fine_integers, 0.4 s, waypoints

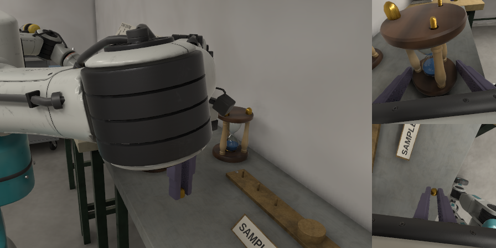R 359 -291 100, -1 -1 -100, -100 -9 1, 17. L 448 -21 19, 7 -86 -50, -100 -8 0, 109. Base. Camera 65 -721 453, 53 76 -38, 83 -56 4
35946,-29071,10041,23157,-21071,27,1678,44826,-2109,1879,16627,-15292,9563,10892,0,0,0

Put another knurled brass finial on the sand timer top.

39087,-17475,14433,29064,-11836,-53,0,44800,-2095,1901,16621,-15277,9556,10000,-2,1,-1
